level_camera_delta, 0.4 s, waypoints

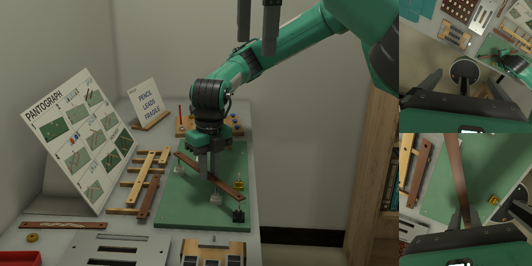R 21 497 889, 0 100 0, 83 0 56, 21. L 90 124 659, 0 100 0, -21 0 98, 110. Base. Camera 1361, 0 40 92, 100 0 0

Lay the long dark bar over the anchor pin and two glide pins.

R501504500500499500479 B500500500
